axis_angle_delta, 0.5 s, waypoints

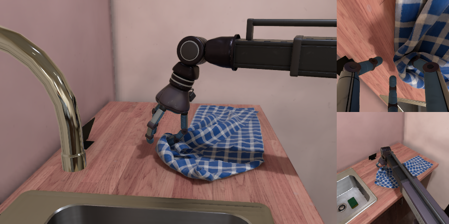R 380 -662 45, 25 -28 -93, 29 93 -21, 51, tips 0 -34 147, 29 16 147, -29 17 147. Camera 896 -37 369, -63 -71 -30, -75 66 -1

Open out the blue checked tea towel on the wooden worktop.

position: 0.0 0.0 2.6; gripper: 5.3; thumb: 0.0 0.0 0.0; index: 0.1 0.1 0.0; middle: -0.1 0.1 0.0
